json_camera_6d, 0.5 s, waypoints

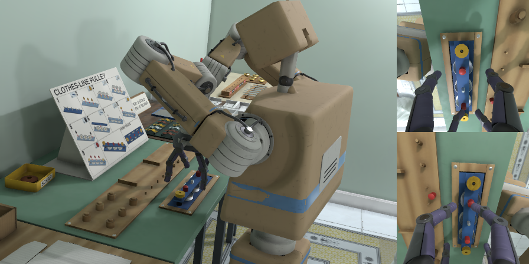R -15 104 1478, -8 94 32, 95 17 -26, 27, tips 0 -20 146, 0 24 147. L -36 137 1360, -9 94 32, -95 -18 26, 92, tips 0 56 152, 0 -53 153. Base. Camera 635, 9 -94 -32
{"right": {"position": [-0.015, 0.104, 1.478], "rotation": [0.303, -0.283, 0.910, 0.949, 0.173, -0.263], "gripper": 0.027, "thumb": [0.000, -0.020, 0.146], "index": [0.000, 0.024, 0.147]}, "left": {"position": [-0.036, 0.137, 1.360], "rotation": [-0.300, 0.284, -0.911, -0.950, -0.179, 0.256], "gripper": 0.092, "thumb": [0.000, 0.056, 0.152], "index": [0.000, -0.053, 0.153]}, "base": [0.000, 0.000, 0.000]}

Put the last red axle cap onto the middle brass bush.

{"right": {"position": [-0.087, 0.097, 1.505], "rotation": [0.307, -0.280, 0.910, 0.947, 0.182, -0.264], "gripper": 0.036, "thumb": [0.000, -0.026, 0.146], "index": [0.000, 0.025, 0.147]}, "left": {"position": [-0.035, 0.096, 1.281], "rotation": [-0.300, 0.283, -0.911, -0.950, -0.181, 0.256], "gripper": 0.126, "thumb": [0.000, 0.074, 0.146], "index": [0.000, -0.074, 0.147]}, "base": [0.000, 0.000, 0.000]}
